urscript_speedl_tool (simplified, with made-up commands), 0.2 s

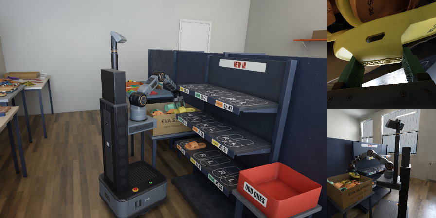R 195 575 2105, 33 90 -30, 93 -24 28, 69. Base. Camera 1375, 1 27 96, 100 -3 0

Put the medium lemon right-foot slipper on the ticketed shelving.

speedl(in_tool([-0.030, 0.020, -0.095, -0.01, 0.00, 0.00]), a=5)
rq_move(93)
set_base([0.000, 0.000, 0.00])
